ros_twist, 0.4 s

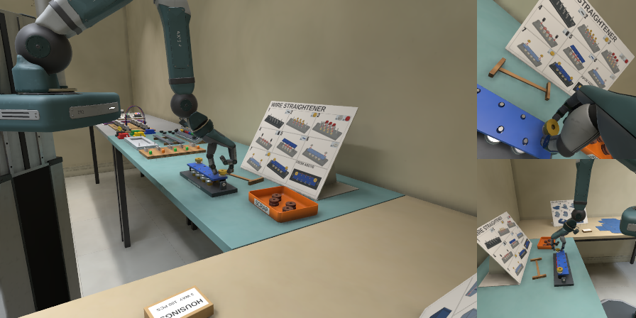R 445 214 69, 0 0 -100, 89 46 0, 18, tips 16 24 124, 15 68 126, 7 45 77. Base. Camera 631 -688 331, -14 96 -24, 99 15 0

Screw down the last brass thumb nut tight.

twist: {linear: {x: 0.000, y: 0.000, z: 0.037}, angular: {x: 0.00, y: 0.00, z: 0.00}}
gripper: {position: 0.018}
thumb: {thumb_x: 0.001, thumb_y: -0.001, thumb_z: -0.003}
index: {index_x: 0.002, index_y: -0.001, index_z: -0.002}
middle: {middle_x: 0.000, middle_y: -0.002, middle_z: -0.004}
cmd_vel: {linear: {x: 0.000, y: 0.000}, angular: {z: 0.000}}
